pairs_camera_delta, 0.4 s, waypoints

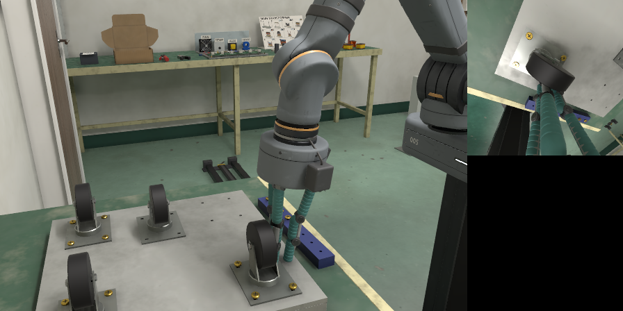R 73 160 670, -8 93 35, -100 -7 -6, 19. Base. Camera 1215, -2 -93 -36

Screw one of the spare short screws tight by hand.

position x=-2 y=-2 z=+5 rotation rx=-1.2 ry=-33.1 rz=-12.5 | base forward=+0 left=+0 turn_left=+0.0
